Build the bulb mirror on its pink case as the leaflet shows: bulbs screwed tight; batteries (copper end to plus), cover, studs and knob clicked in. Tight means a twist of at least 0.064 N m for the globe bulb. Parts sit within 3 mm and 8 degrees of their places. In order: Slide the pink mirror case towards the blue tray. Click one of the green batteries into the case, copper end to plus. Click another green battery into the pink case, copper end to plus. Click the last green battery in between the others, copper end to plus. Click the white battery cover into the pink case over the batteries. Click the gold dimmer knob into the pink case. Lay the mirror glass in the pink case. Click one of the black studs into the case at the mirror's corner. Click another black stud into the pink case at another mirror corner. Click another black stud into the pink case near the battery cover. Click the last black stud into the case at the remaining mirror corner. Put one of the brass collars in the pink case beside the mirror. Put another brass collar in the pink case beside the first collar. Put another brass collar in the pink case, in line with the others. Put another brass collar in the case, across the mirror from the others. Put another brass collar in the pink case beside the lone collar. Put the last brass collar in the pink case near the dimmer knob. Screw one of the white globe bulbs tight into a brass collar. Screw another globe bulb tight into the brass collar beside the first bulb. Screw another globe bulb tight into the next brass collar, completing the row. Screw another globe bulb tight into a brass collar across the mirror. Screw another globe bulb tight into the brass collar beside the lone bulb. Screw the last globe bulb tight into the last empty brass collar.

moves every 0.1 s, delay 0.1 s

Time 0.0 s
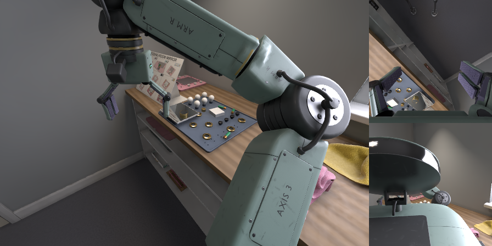C534 R472547335500600500400500499120e547529309

hold
B501501499
B503503497
B506506494
B509510490
B512514487
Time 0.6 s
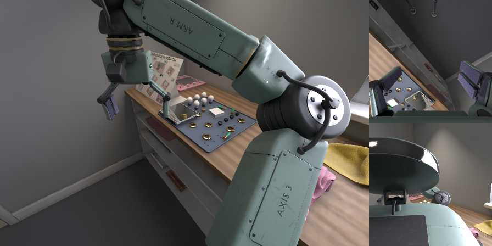C534 R472547335500600500400500499120e547529309

B514517483
B517520480
B520522477
B524525474
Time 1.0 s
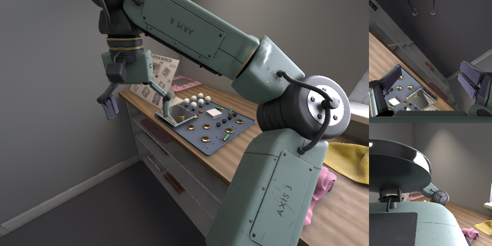C534 R472547335500600500400500499120e547529309

B526528472
B528531470
B531533466
B533536463
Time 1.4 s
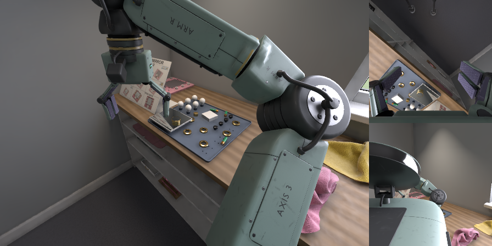C534 R472547335500600500400500499120e547529310

B535538462
B536539461
B538540459
B539541457
